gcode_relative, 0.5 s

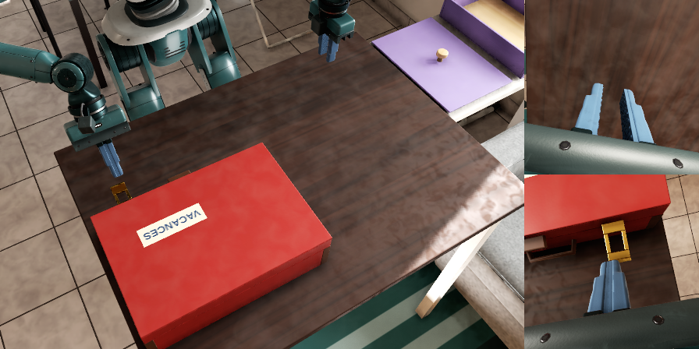R 402 -320 125, 47 -3 -88, -5 -100 0, 0. L 367 247 139, 0 0 -100, 100 -2 0, 22. Base. Camera 1062 -400 924, -49 33 -81, 55 83 0

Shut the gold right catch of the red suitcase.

T1 G91 G1 X2.4 Y-4.6 Z-8.9
